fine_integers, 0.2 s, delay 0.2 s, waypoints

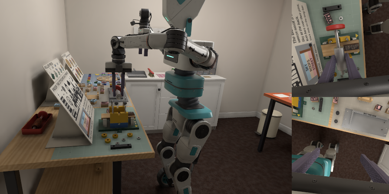R 262 -216 1196, 0 0 -100, 0 -100 0, 128. L 495 158 1022, 0 0 -100, -100 8 0, 29. Base. Camera 654 1122 1327, -29 -91 -31, -96 29 5
26196,-21585,119634,-31403,26,-8,12800,49522,15836,102204,-21319,23071,70,2900,0,0,0

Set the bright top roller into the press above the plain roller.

26196,-21585,119634,-31400,28,-12,12800,49522,15836,100204,-21290,23075,86,0,-1,0,14
